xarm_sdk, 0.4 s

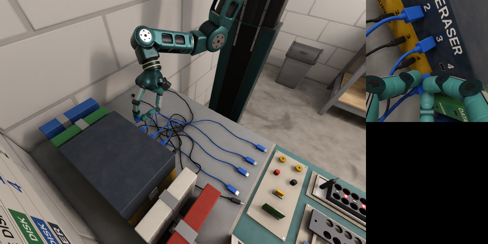R 548 -99 113, 74 12 -66, 45 -81 37, 7, tips 0 -16 151, 3 2 146, -14 8 152. Base. Camera 779 236 542, -53 -36 -77, -59 81 3
arm.set_servo_cartesian([548.2, -98.8, 113.0, 150.7, -40.9, 49.5])
arm.set_gripper_position(40)
arm.move_thumb(0.0, -16.1, 151.5)
arm.move_index(2.6, 1.5, 146.0)
arm.move_middle(-14.1, 8.1, 152.1)
base.move(0.0, 0.0, 0.0)

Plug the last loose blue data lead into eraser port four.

arm.set_servo_cartesian([552.2, -98.7, 111.9, 150.7, -40.9, 50.0])
arm.set_gripper_position(0)
arm.move_thumb(0.0, -12.1, 149.5)
arm.move_index(7.6, 4.5, 149.0)
arm.move_middle(-8.1, 3.1, 149.1)
